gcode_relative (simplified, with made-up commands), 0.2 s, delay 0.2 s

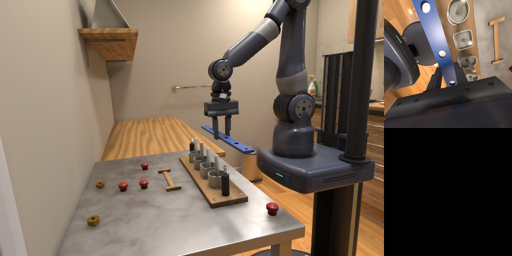R 334 -25 145, 0 0 -100, 100 -2 0, 32. Base. Camera 644 725 342, -26 -95 -20, -96 27 -6

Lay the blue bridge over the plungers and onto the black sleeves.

G91 G1 X8.3 Y-0.1 Z-0.4 A0.0 B0.0 C0.0 S1.0
